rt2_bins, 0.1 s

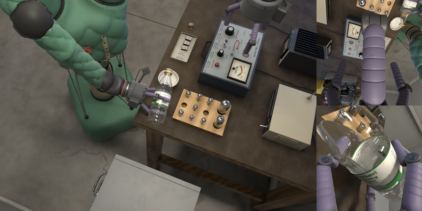R 536 171 887, 62 76 -18, 26 2 97, 81. L 584 360 1246, 0 0 -100, 0 -100 0, 102. Camera 924 -60 1817, -38 19 -90, 40 92 3

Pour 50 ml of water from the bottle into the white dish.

0 128 127 126 127 125 128 76 128 128 128 128 128 128 0
